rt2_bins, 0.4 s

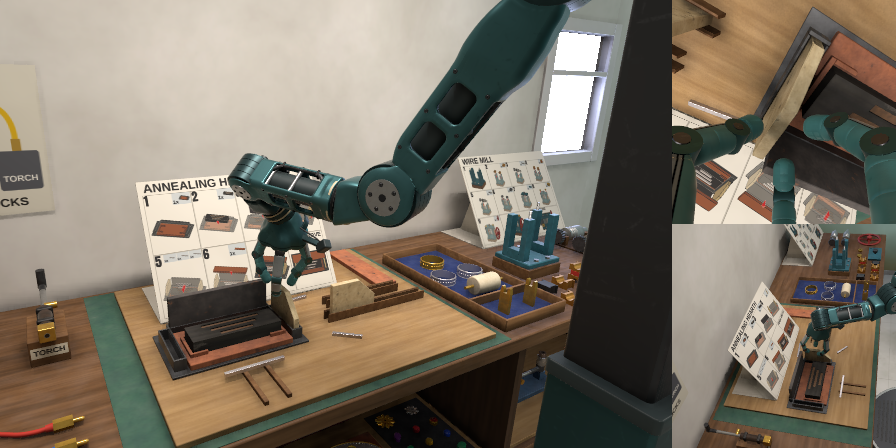R 505 153 913, 20 1 -98, 1 100 1, 37, tips 0 -28 152, 23 13 152, -23 13 152. Base. Camera -322 524 1320, 82 -49 -30, -51 -86 3

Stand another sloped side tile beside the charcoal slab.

0 144 129 142 167 127 56 178 128 128 128 128 128 128 128 128 128 128 128 128
